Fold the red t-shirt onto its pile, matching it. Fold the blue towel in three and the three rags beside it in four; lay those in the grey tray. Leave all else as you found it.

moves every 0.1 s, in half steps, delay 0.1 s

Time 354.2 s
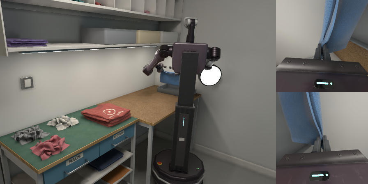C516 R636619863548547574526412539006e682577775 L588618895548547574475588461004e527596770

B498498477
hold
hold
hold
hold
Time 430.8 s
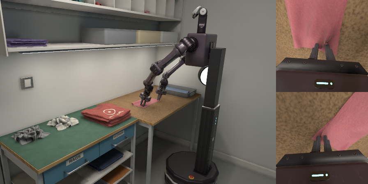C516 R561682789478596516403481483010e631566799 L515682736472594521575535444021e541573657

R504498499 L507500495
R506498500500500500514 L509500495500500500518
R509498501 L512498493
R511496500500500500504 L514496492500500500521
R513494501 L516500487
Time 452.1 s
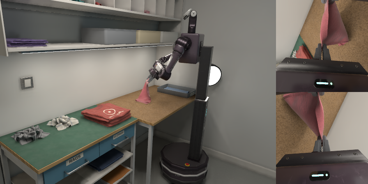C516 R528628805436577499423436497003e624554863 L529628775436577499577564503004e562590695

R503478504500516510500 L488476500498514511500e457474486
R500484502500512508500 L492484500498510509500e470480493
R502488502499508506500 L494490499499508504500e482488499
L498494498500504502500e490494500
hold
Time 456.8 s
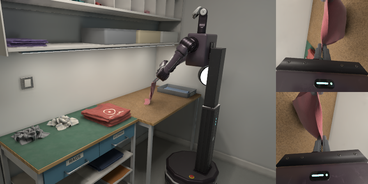C516 R551621778431569522434428521003e657555817 L541622750431570521566572479004e553584662

R495476508504512509500 L484478515504512509500e446452510
R493474509504514509500 L483474517504514509500e440442512
R493476509504516509500 L480472516504516509500e444438517
R495476508504516511500 L482472515504516509500e447432523
R498474507506514510500 L486472514506514510500e447424524
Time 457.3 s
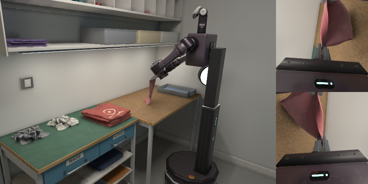C516 R549615781429563533443422526003e655554817 L537616755429563533557578474004e540571664

R501472504506514510500 L491472510506514510500
R507472495506516510500 L495472504504514509500
R510472492505514509500 L498472501505514509500
R508476493505512509500 L500474500505514507500
R509480495505512507500 L497478499502510506500
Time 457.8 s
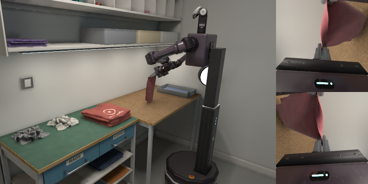C516 R549608782429554545454416529003e647548818 L534609757429554546546584471004e529550670

R507484495504508505500 L499484498502508506500
R505490496501504504500 L502490499
R504496499501502502500 L502494499501502502500
hold
hold
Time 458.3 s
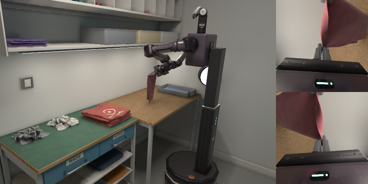C516 R550605781430550551460413530003e640543817 L533605757430550551540586470004e525538672

R503498497
hold
L504496499
R503500497
R502500495
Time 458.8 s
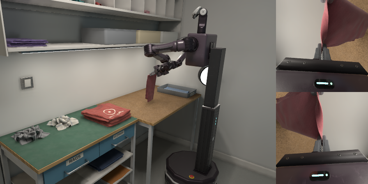C516 R550605781430550551460413530003e640543817 L533605757430550551540586470004e525538672

hold
hold
hold
hold
hold
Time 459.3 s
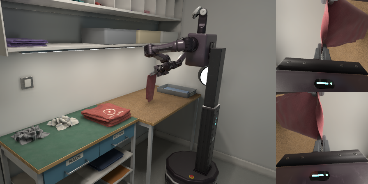C516 R550605781430550551460413529003e640543817 L533605757430550551540586470004e526538672

hold
hold
hold
hold
hold
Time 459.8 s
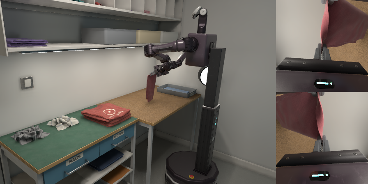C516 R550605781430550551460413530003e640543817 L533605757430550551540586470004e526538672

hold
hold
L504498499
hold
hold
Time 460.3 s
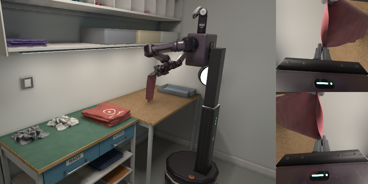C516 R550605781430550551460413530003e640543817 L533605757430550551540586470004e526538672

hold
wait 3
R509500495 L509498495
R515502490 L515500490
R520502484 L521502483
R524504480 L525504482
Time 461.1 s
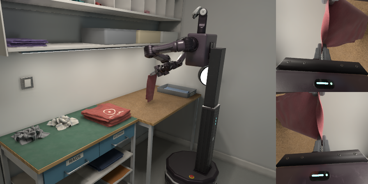C516 R552605780430550551460413529003e638541817 L534605757430550551541586470004e526540671

R530506478 L530506478
R532508477 L534506476
R534508476 L534508476
R534510476 L532508477
R532512477 L532512477
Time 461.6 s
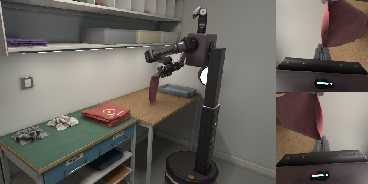C516 R559607774430550551460413529003e631535815 L542607751430550551540586470004e528549667

R527516481 L527516481
R507518495499502498500 L507516497
R483516513497502497500 L486516514499500496500
R474518523497500497500 L474516523496500495500
R473516523497498497500 L472516521497500497500
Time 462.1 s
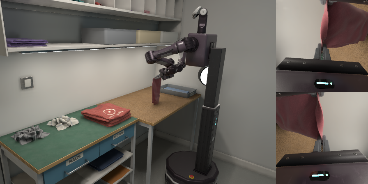C516 R562612772431551551459414531003e628536813 L545612749431551551541586470004e528550669

R473512519497498497500 L474512521497500497500
R473510519 L473508519497500497500
R473508519499500498500 L473508519499500496500e497440544
R471508520499500496500 L470508518
R472510521 L471508520497500497500
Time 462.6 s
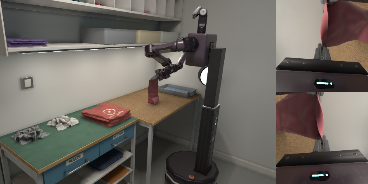C516 R554616778433555550456416532003e638546815 L537616755432555550544584468004e527537678

R474510521497500499500 L472510521
R473510519497500499500 L474510521497500497500
R473512519497500497500 L473510519
R472514517497500497500 L475514518499502496500
R477520517497500497500 L477518517498502494500
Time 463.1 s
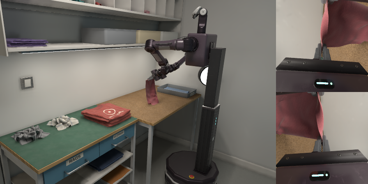C516 R545619785434558549454418534003e645556814 L528619761434557548546582466004e528529684

R476520516497500497500 L476520516496500495500e508488521
R476520516496500495500 L476520516496500495500e506494517
R477522517496500495500 L477520517496500495500e502508506
R477522517496500495500 L477522517496500495500e500518500
R475520514497500497500 L476522516e500520500
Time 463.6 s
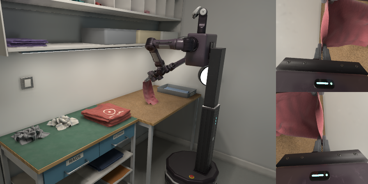C516 R538625790437562547450422537003e646562810 L521625767437562546550579463004e529527688

R478522515497500497500 L476520516499500496500e499520498
R478524515499500496500 L480524514496500495500e502526499
R480526514498500494500 L480526514496500495500e503526501
R482526513496500495500 L481528512e505520509
R482526513497500497500 L482528513499502496500e508522510
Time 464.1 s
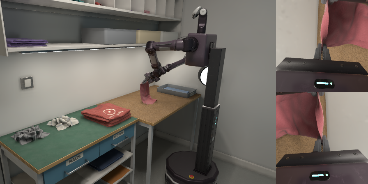C516 R531632795440566545447425539003e642566806 L514632772439566544553575461004e529533687

R482526513497500497500 L482526513496502495500e508532503
R480526514497500497500 L481526512496500495500
R479528512496500495500 L479528512499500496500
R482528513 L482528513499500496500
R483528513497500497500 L483528513496500495500
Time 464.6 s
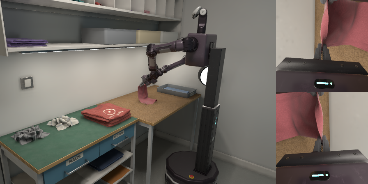C516 R525640799442570543444428541003e638569802 L508640776442569543556572459004e531539689

R483528513496500495500 L483528513496500495500
R483528513495500493500 L483528513496500495500
R483528511496500495500 L483528511496500495500
R483530511496500495500 L483528511496500495500
R483528513496500495500 L483528511496500495500
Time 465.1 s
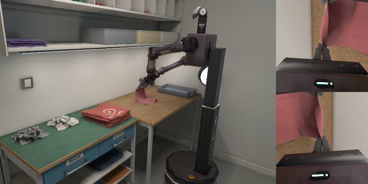C516 R520649803445574540441432544003e631571797 L503649780445573540559568456004e536545694

R483528513496500495500 L483530513495500493500
R483528513498500494500 L483528511498500494500
R485524510498500494500 L486526508497500497500
R490518506497500497500 L490520506497500497500
R495512504497500497500 L493512505499500496500
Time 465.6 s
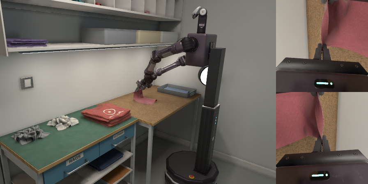C516 R515658807449578538438437546003e622571788 L497658784449577537562563454004e543553700

R499508503 L496506501
R501502502
L504498499
hold
hold
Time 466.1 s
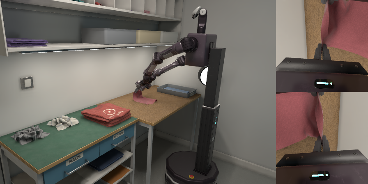C516 R513660808450579537437438547003e619571785 L496660785450578537563562454004e546556702

L503496497499500498500
hold
R504496499
R504494500
hold
